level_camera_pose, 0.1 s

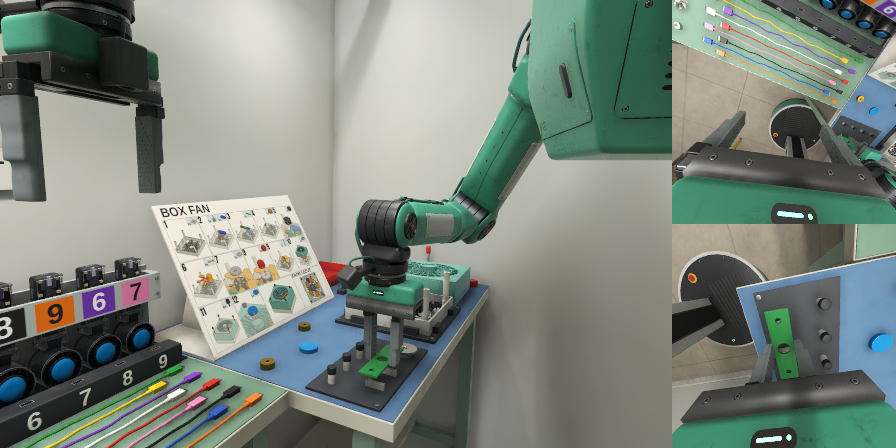R 77 288 618, 0 100 1, -87 0 49, 29. L -205 14 358, 0 100 0, 30 0 96, 110. Base. Camera 336, 0 13 99, 100 -1 0
R519572405500600501413500549029 L449503339500600500530500596110 B500500500

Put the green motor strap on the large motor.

R521563412500600501413500549000
